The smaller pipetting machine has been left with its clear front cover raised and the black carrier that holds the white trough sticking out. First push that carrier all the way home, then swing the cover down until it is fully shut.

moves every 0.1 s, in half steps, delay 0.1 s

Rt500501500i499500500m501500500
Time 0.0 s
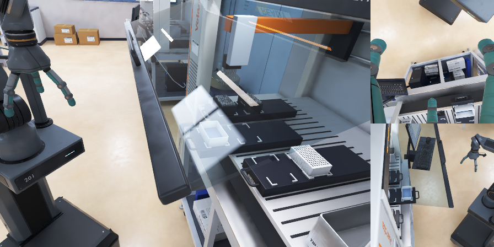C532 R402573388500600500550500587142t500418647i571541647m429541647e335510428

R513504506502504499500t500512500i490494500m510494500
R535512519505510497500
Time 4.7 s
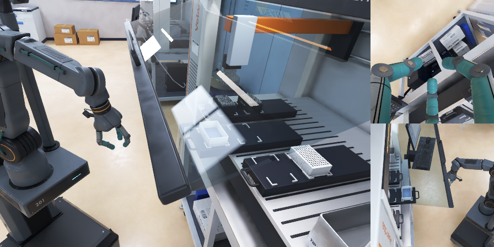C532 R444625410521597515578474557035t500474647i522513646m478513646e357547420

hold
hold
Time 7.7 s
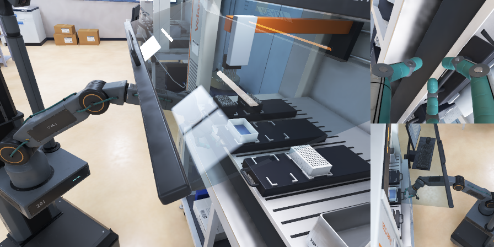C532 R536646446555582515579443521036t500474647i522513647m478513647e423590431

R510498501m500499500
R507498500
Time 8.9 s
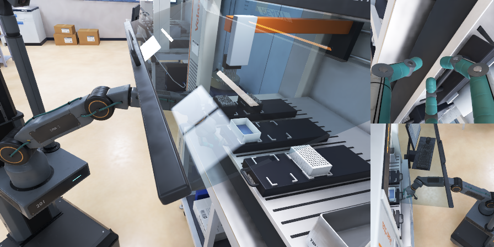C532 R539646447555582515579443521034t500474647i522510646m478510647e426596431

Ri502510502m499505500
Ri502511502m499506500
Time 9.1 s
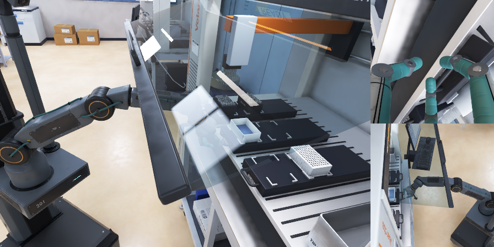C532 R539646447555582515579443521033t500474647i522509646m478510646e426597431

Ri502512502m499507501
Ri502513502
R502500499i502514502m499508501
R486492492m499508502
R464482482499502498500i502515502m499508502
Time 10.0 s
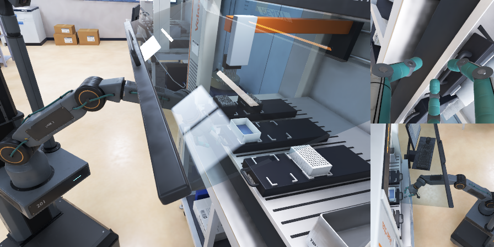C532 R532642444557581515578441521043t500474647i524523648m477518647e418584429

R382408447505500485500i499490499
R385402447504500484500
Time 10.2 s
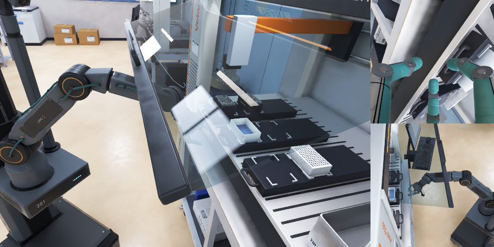C532 R523636440560578516576438520040t500474647i524519648m477515647e408573427

R388398448505500481500i499497499
R390394449505500481500
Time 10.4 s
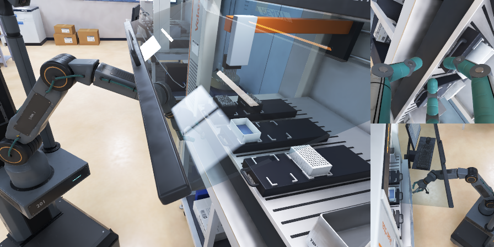C532 R517630437563576517574435520037t500474647i523515647m477514647e398565424

R395392448505500481500
R398390449505500481500
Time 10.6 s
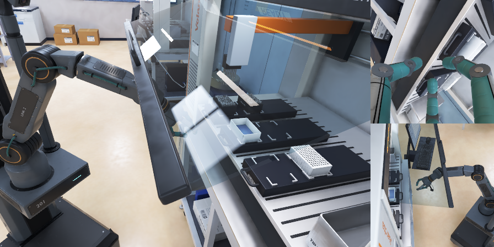C532 R506620432568571518569430518036t500474647i523513647m477513647e387558423

R399388451507500480500
R400388453507500480500
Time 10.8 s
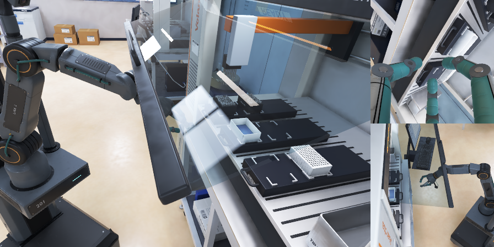C532 R499612428571567519565426517036t500474647i522513646m477513647e377553422

R401388454507500480500
R402388453505500481500
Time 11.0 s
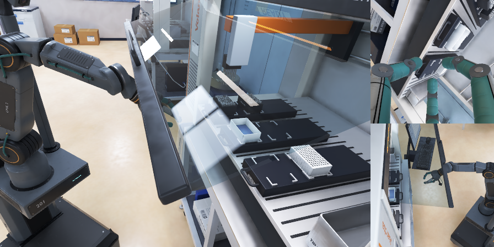C532 R491603424575563520561422516036t500474647i522513646m477513647e367550421

R402388453505500481500
R401386454505500481500
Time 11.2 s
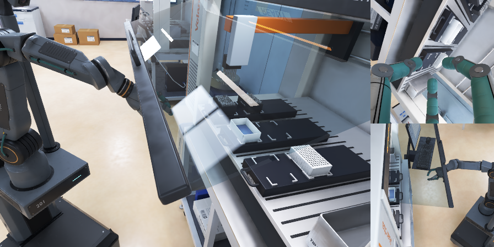C532 R483594421578558521556419515036t500474647i522513646m477513647e357548421

R402386456504500484500
R402386456502500485500
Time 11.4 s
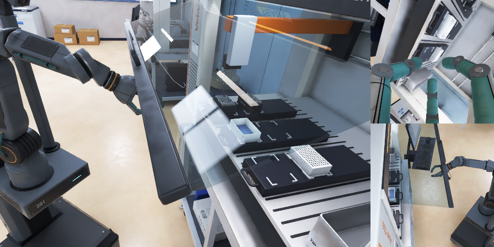C532 R476586417581554522552416514036t500474647i522513646m477513647e349547422

R403386458503500486500
R406384458503500486500
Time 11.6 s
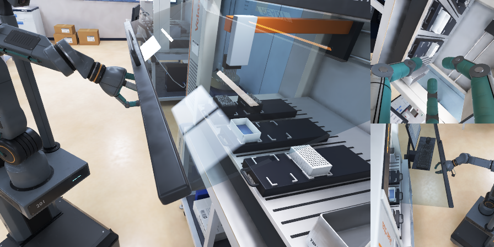C532 R468577414584550523548413513036t500474647i522513646m477513647e341547424

R409380461503500489500
R419374465503500489500
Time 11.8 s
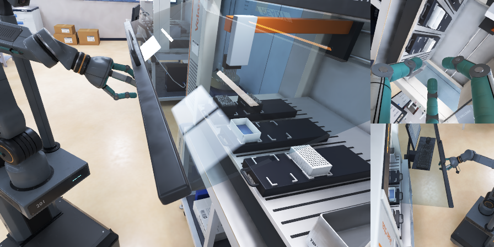C532 R461568411585546523545411512036t500474647i522513646m477513647e335547427

R436366471
R458360476501500495500
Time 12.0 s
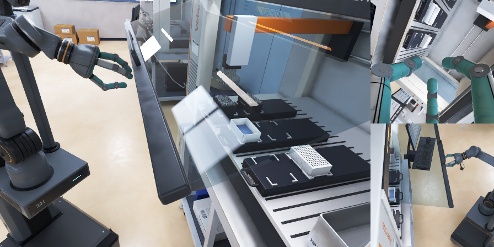C532 R454558408587544523542410511036t500474647i522513646m477513647e332547429

R491366485
R519380493
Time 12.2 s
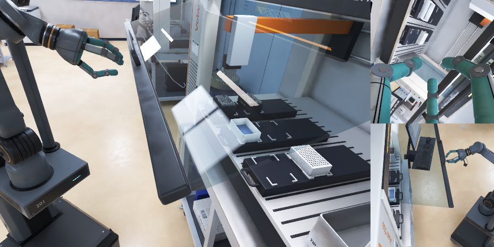C532 R451550406588542524541409511036t500474647i522513646m477513647e332547430

R536404502
R540430509
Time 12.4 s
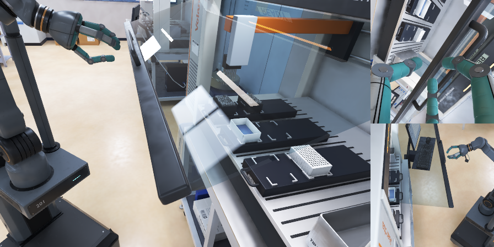C532 R450538405588542524540409511036t500474647i522513646m477513647e336547427

R530458508
R518478503
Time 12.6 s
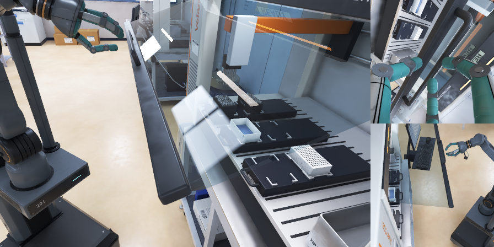C532 R453531406588542524541409511036t500474647i522513646m477513647e341547424

hold
hold
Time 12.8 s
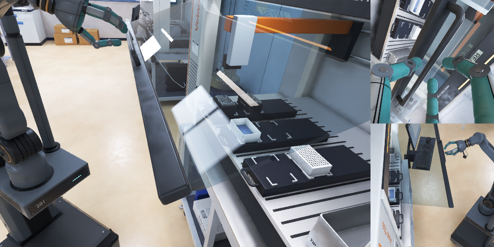C532 R455529406588542524541409511036t500474647i522513646m477513647e343547423

hold
hold
R513504502
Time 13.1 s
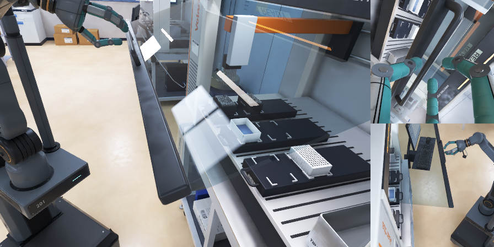C532 R456528406588542524540409511036t500474647i522513646m477513647e344547423

R525508506
R537514508
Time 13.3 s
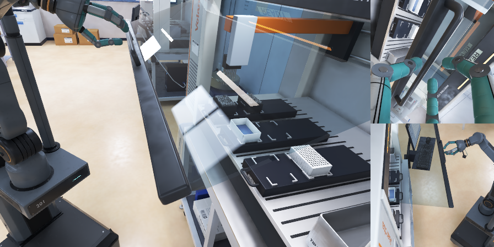C532 R456529407588541524540409511036t500474647i522513646m477513647e344547423

R541520510
R535534507
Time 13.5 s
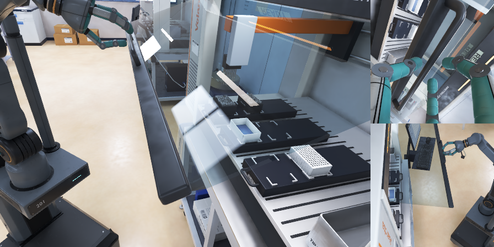C532 R459530407588541524540409511036t500474647i522513646m477513647e345547422

R527550507
R524568505499500503500
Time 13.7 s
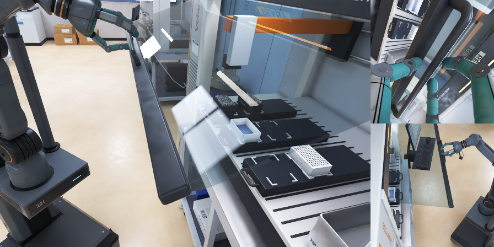C532 R462532408588542524540409511035t500475646i522513646m477513647e346547422

R527586507
R538604510
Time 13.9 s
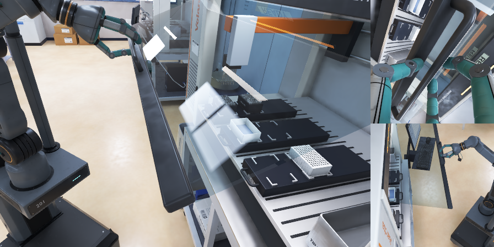C532 R464537409588542524540409511034t500476646i522513646m477513647e345547422

R547616512499500503500t500496501
R558626515499500503500t500495502
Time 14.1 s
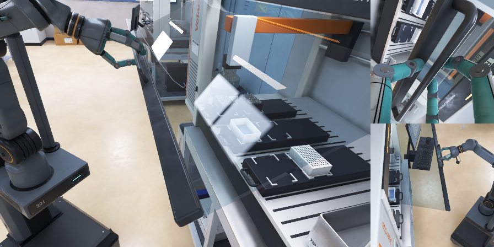C532 R467545409587542524541409511034t500477645i522513646m477513647e345547423

R568630516t500494502
R577632520500500504500t500493503
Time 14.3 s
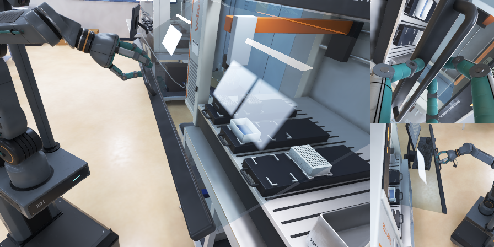C532 R470552410587543524541410511034t500478645i522513646m477513647e345547423

R587630521
R594624525499500505500t500492503
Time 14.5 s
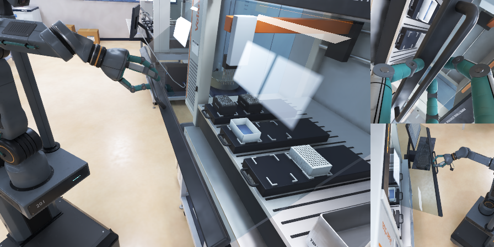C532 R477565412587544524542410511034t500477646i522513646m477513647e348547422

R602618528
R611610530t500492502
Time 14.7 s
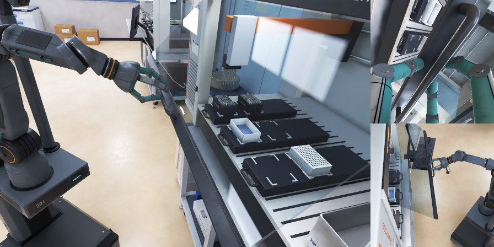C532 R484575414586545524544411512036t500474647i522513646m477513647e353547421

R616602531499500503500t500499500
R627596534t500503499
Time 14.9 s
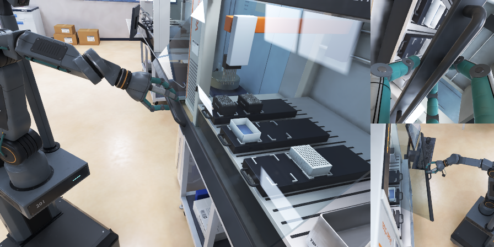C532 R492582416586545523544411512039t500469648i522514646m477514646e360549420

R632586533500500504500t500505499m500498501
R638578537
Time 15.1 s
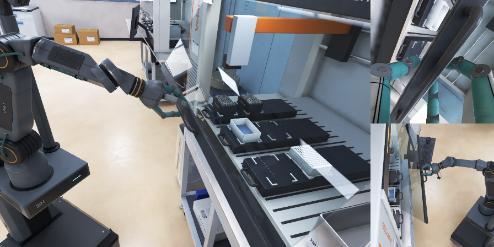C532 R501590419586546523545411512038t500471648i522514646m478515646e369551419

R641570537500500504500i501499501m499497501
R642560539499500503500i501499501
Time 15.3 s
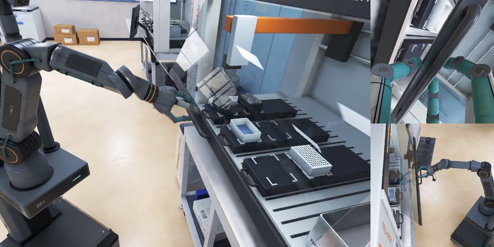C532 R511595421585547523546412512036t500474647i522513646m479514646e379554418

R639550538499500503500
R631540536499500503500
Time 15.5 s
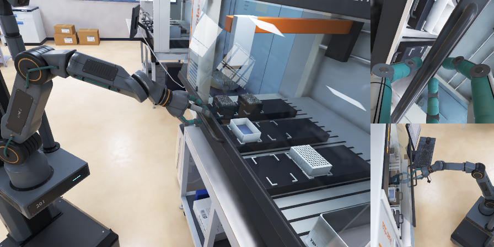C532 R522599424585548523546412512035t500474647i522514646m479514646e389559418

R619532532499500503500m498498501
R600524527499500503500i502499501
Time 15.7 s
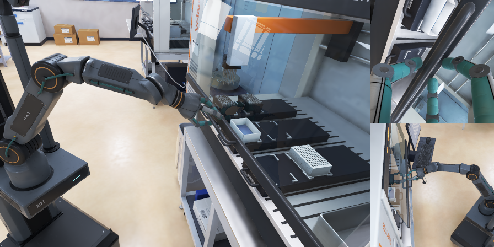C532 R531602427584548523547413513035t500474647i522513646m479513646e398565419

R583520523499500503500m497498501
R563516516
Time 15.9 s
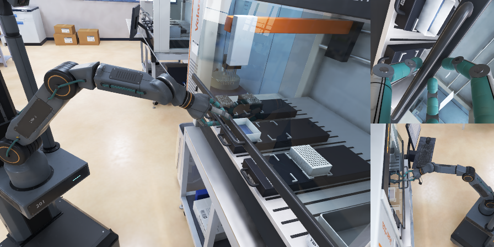C532 R538603429584549523547413513035t500474647i521513646m478513646e406571420

R547514512i503499502
R535514507
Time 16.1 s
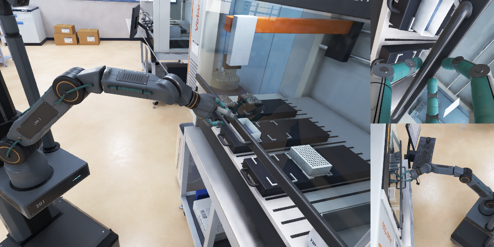C532 R543603430584549522547413513034t500474647i521513646m478513646e411576420

R527512507m497499502
R522512506i504499502
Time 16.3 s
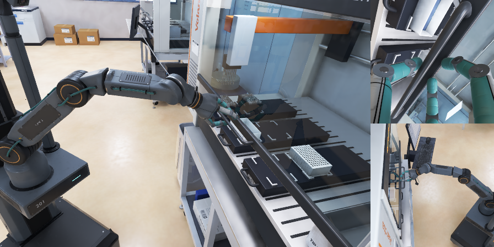C532 R544603430584549523547413513034t500474647i521513646m478512646e413578420

R521512504
R519514505
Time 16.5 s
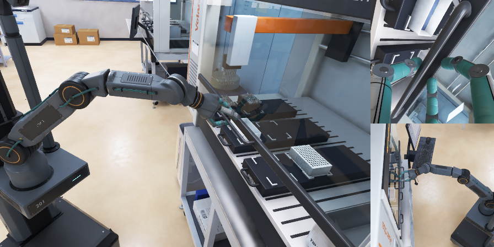C532 R545603431584549523547413513034t500474647i521512646m478512646e415580420

R519514505t500500499i505500502m496500502
hold
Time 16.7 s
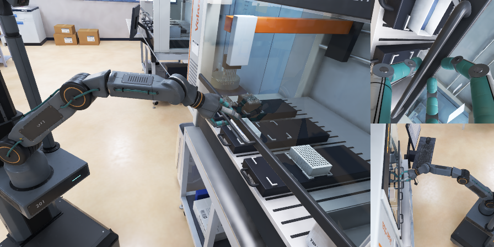C532 R546603431584549523547413513034t500474647i521512646m478511646e415581420

Rt500501499i505501503
Ri505502503m495502502
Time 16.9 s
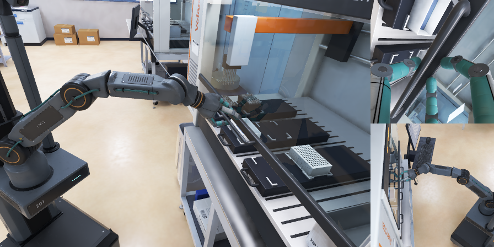C532 R546603431585548523547413513034t500473647i521511646m478510646e416581420

Ri505503503m495503502
Rt500502499m495504503
Rt500503499i506504503
R511514503t500496500i512508503m489508503
R495504499t500483500i524515502m477515502
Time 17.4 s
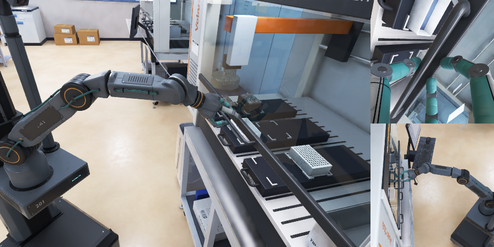C532 R546603431584548523547413513034t500473646i521511646m478511646e416581420

R473494493t500480499i527517501m474517501
R439478483t500488500i528516501m473517501
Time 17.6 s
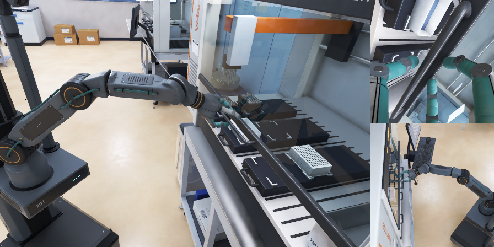C532 R546603431584549523547413513052t500463647i529516646m471516647e415581420

R408462474t500497500i513507499m488508499
R377452466i496498499m504498499
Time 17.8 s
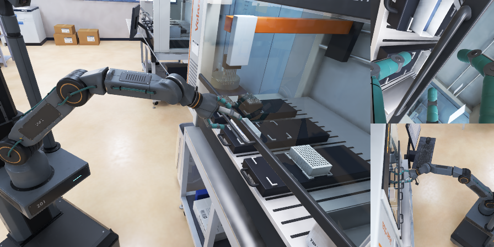C532 R542602430584550523548413513085t500455646i547527647m454527647e412577420

R364458462i490494500m509494500
R366468463t500501500i490495500m509494500
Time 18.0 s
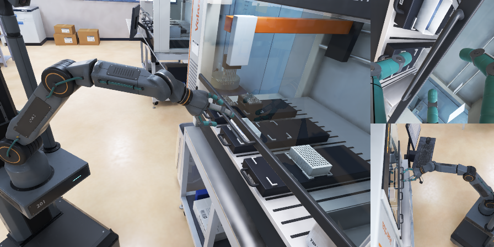C532 R535599428584549523548413513085t500456646i547527647m454528647e404569420

R375478465i494497500
R395486472
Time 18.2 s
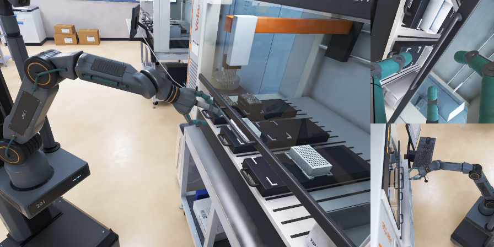C532 R522596424584549522547413513073t500457646i539523647m461523647e394562419

R417490477
R448494487
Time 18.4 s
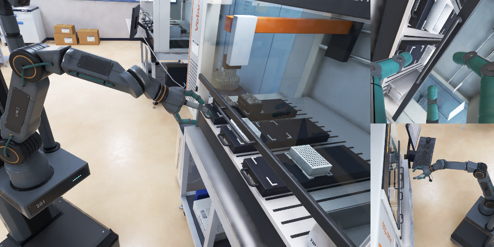C532 R514595422584549522547413513071t500457646i538522647m462522647e385557418

hold
hold
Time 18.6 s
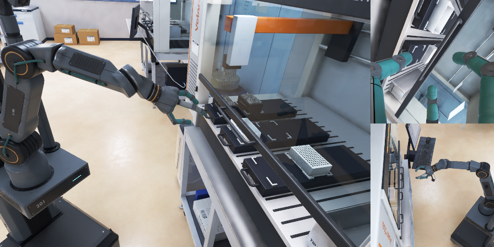C532 R510595421584549522548413513070t500457646i537522647m462522647e380555418

R496498498
hold
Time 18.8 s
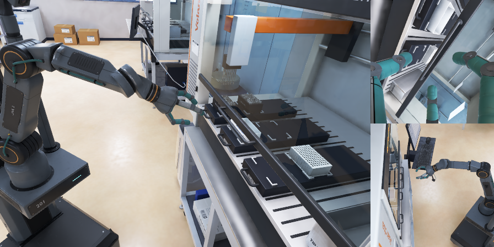C532 R510595421584550522548413513070t500457646i537522647m462522647e380555418

hold
hold
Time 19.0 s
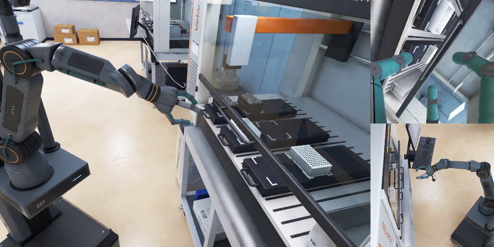C532 R509595421584550522548413513070t500457646i537522647m462522647e379555418

hold
hold
